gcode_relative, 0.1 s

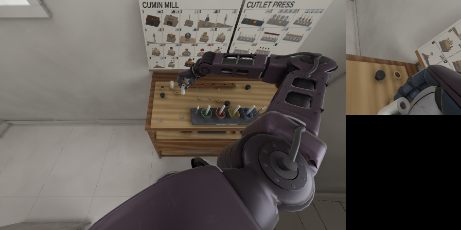R 483 -314 174, 1 0 -100, 97 25 1, 15, tips 13 22 104, 20 50 105, 5 49 106, -8 33 49, -18 34 44. Base. Head -30 57. Camera 111 -38 610, 47 -27 -84, -50 -87 0

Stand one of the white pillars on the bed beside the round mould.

G91 G1 X-21.4 Y-3.7 Z7.1 A-0.4 B0.2 C2.6 S0.3
